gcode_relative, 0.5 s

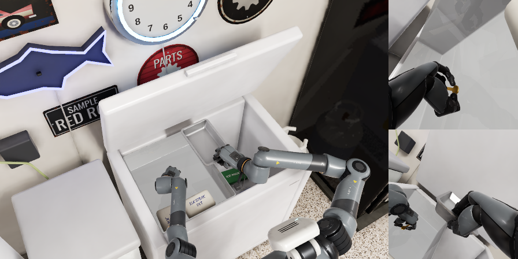R 590 -115 295, 51 12 -85, 83 19 52, 0, tips 17 37 122, 24 52 124, 6 49 123, -13 47 120. L 745 36 2, 25 9 -97, -60 80 -8, 8, tips 17 -28 108, 25 -61 109, 6 -44 72, -13 -40 64. Camera -89 385 1599, 53 -30 -80, -49 -87 0

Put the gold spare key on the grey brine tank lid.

T1 G91 G1 X0.0 Y0.1 Z0.0
T2 G91 G1 X-0.3 Y0.2 Z29.4 A0.0 B0.0 C0.0 S6.4
T2 M100 (thumb) 0.3 2.1 0.3
T2 M100 (middle) 0.0 -0.1 -2.9
T2 M100 (ring) -0.1 -1.0 -3.5
